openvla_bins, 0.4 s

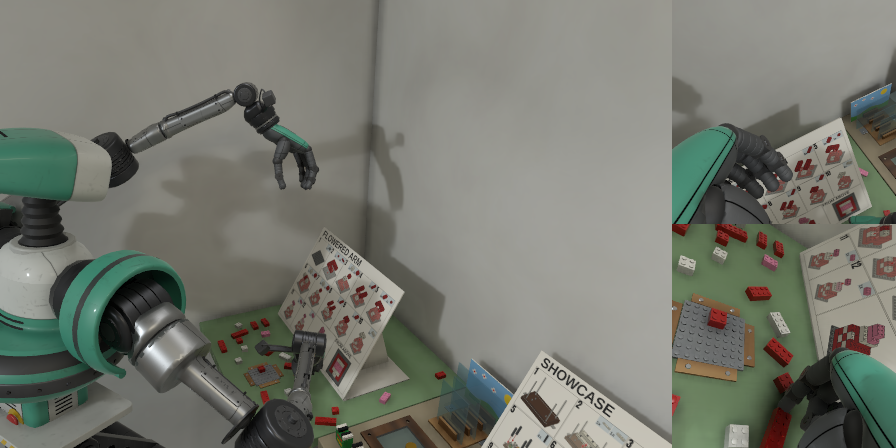R -86 390 1308, -4 92 40, -5 -40 92, 29, tips 15 14 124, 15 72 125, 7 44 71, -10 40 64, -21 39 57. L -92 -91 1202, 2 100 4, -91 3 -42, 45, tips 15 -17 124, 21 -77 125, 4 -77 125, -13 -77 122, -28 -80 109. Base. Camera 878, 3 -92 -38

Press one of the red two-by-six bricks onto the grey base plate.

126 115 123 127 123 126 37 128 128 128 128 126 128 128 128 125 128 128 125 128 129 126 128 128 128 128 128 128 120 128 128 128 128 128 128 128 128 128 128 128 128 128 128 128 128 128 128
